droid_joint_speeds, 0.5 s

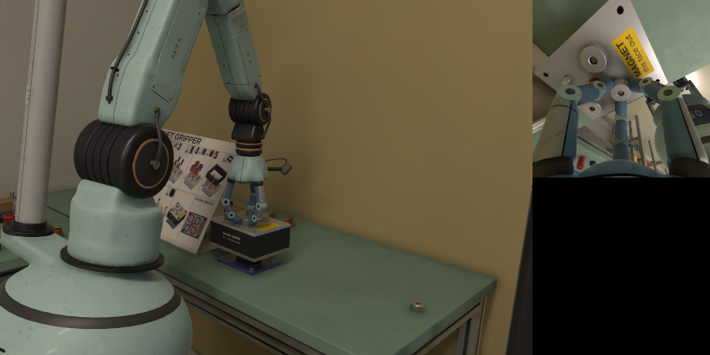R joints -12 11 130 -3 30 170, 336 75 123, 1 0 -100, -90 -43 -1, 24, tips 0 -20 146, 17 10 147, -18 10 146. Torso joints 268. Base. Camera -477 -728 472, 72 66 -22, 68 -73 5

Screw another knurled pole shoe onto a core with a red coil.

[0.00, -0.01, 0.00, 0.01, 0.01, -0.49, 0.77, 0.000, -0.022, 0.006, 0.026, 0.014, 0.009, -0.022, 0.017, 0.009, 0.000, 0.000, 0.000, 0.000]
